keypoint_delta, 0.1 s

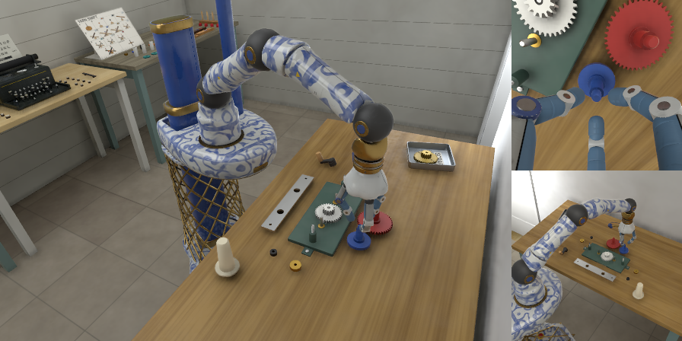R 196 580 613, 0 100 1, 86 1 -51, 29, tips 0 -23 146, 19 11 146, -20 11 146. Base. Camera 1504, -5 57 82, 100 8 0

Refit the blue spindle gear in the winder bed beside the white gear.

R500511500497501502504501498t500500500i501500500m499500500 B500500500
